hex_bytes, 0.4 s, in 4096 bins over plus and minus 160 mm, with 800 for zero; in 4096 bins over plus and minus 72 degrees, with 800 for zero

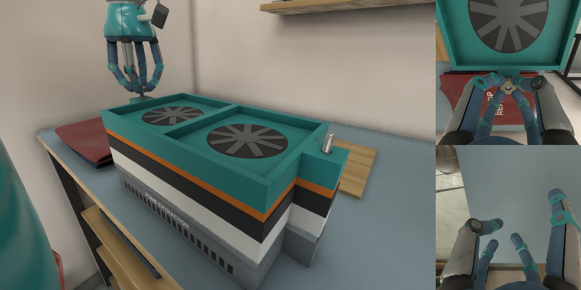R 313 19 43, 0 100 0, 100 0 10, 20, tips 0 -20 123, 75 0 122, 0 14 124, -32 0 123. L -148 72 393, 0 100 0, 9 0 -100, 17, tips 0 15 123, 15 0 123, 0 -16 123, -16 0 123. Base. Head 47 27. Camera 248, 0 45 89, 100 0 0

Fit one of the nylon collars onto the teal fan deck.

800800800800800800D628008008008008008008008008008008008007FA7FB869800800800FAD800800800800800800800800800800800800800800800800800
